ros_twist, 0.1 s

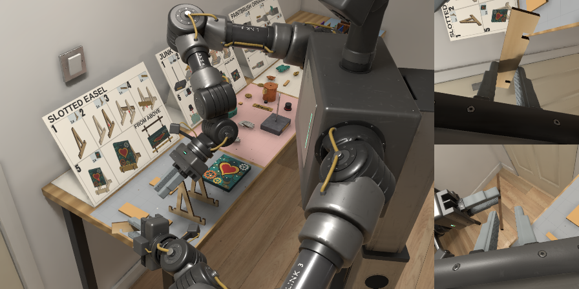R 463 86 1051, 63 54 -57, 48 -84 -26, 24. L 516 168 996, 69 -65 -33, -4 42 -91, 25. Base. Camera 276 853 1791, 6 -79 -61, -100 -9 3

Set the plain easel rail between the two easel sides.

right_twist: {linear: {x: 0.000, y: 0.000, z: 0.000}, angular: {x: 0.00, y: 0.00, z: 0.00}}
right_gripper: {position: 0.024}
left_twist: {linear: {x: 0.025, y: 0.025, z: 0.019}, angular: {x: -0.45, y: 0.16, z: 0.30}}
left_gripper: {position: 0.000}
cmd_vel: {linear: {x: 0.000, y: 0.000}, angular: {z: 0.00}}
